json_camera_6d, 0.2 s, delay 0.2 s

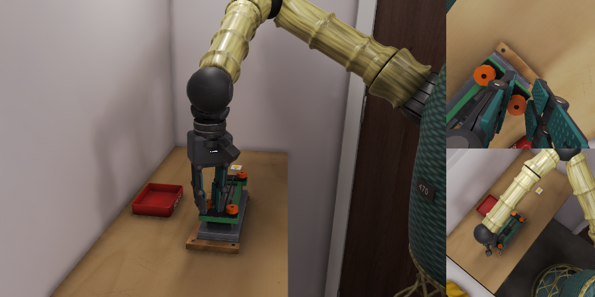R -29 107 808, -2 94 33, -95 9 -31, 24. Camera 1364, 1 -94 -34
{"arm": {"position": [-0.029, 0.107, 0.808], "rotation": [0.325, 0.323, -0.889, -0.945, 0.089, -0.313], "gripper": 0.024}}

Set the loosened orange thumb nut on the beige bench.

{"arm": {"position": [-0.029, 0.105, 0.807], "rotation": [0.321, 0.321, -0.891, -0.947, 0.088, -0.309], "gripper": 0.022}}
